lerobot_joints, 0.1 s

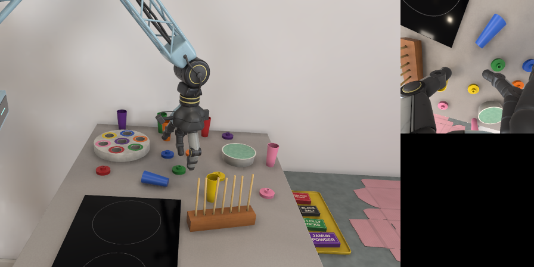R joints 17 39 19 104 -18 40 -86, 715 -38 128, -1 0 -100, -13 99 0, 64, tips 0 -45 176, 30 125 157, 0 42 178, -30 125 157. Torso joints 662. Camera 452 -1009 687, 27 86 -43, 96 -27 7
{"j1.pos": 17.3, "j2.pos": 39.1, "j3.pos": 18.6, "j4.pos": 104.2, "j5.pos": -18.3, "j6.pos": 40.0, "j7.pos": -85.6, "grip.pos": 42, "thumb_x.pos": 0.0, "thumb_y.pos": -45.1, "thumb_z.pos": 175.5, "index_x.pos": 30.3, "index_y.pos": 125.0, "index_z.pos": 156.6, "middle_x.pos": 0.0, "middle_y.pos": 42.4, "middle_z.pos": 177.8, "ring_x.pos": -30.3, "ring_y.pos": 125.0, "ring_z.pos": 156.6, "t1.pos": 661.6}

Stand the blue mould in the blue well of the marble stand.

{"j1.pos": 17.3, "j2.pos": 39.1, "j3.pos": 18.6, "j4.pos": 104.2, "j5.pos": -18.4, "j6.pos": 40.0, "j7.pos": -85.6, "grip.pos": 42, "thumb_x.pos": 0.0, "thumb_y.pos": -45.4, "thumb_z.pos": 175.5, "index_x.pos": 30.3, "index_y.pos": 125.8, "index_z.pos": 156.5, "middle_x.pos": 0.0, "middle_y.pos": 41.9, "middle_z.pos": 177.8, "ring_x.pos": -30.3, "ring_y.pos": 125.8, "ring_z.pos": 156.5, "t1.pos": 661.6}
